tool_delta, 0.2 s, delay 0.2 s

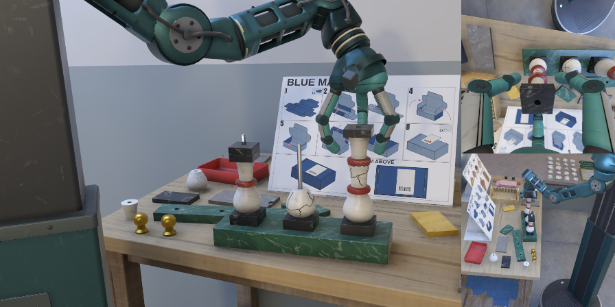R 206 226 878, 0 100 0, -64 0 77, 67, tips 0 -42 152, 36 21 152, -36 21 152. Base. Camera 428, -2 25 97, 100 6 0

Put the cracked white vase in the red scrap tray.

R506504425499499495501t500500500i501501500m501500500 B500500500
